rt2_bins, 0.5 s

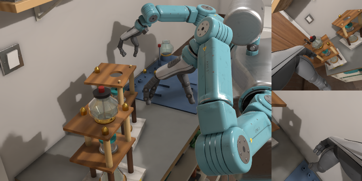R 581 -357 261, 0 -1 -100, 99 -16 0, 37, tips 15 21 125, 24 72 125, 7 73 125. L 341 269 401, 0 0 -100, -100 0 0, 96, tips 15 12 123, 21 -106 124, 4 -106 125. Base. Camera 280 1045 878, 17 -85 -50, -98 -17 -6

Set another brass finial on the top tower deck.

0 108 62 95 126 128 55 156 128 128 128 128 128 128 128 128 128 128 128 128 128 128 128 0 128 128 128 128 128 128 128 128 128 128 128 128
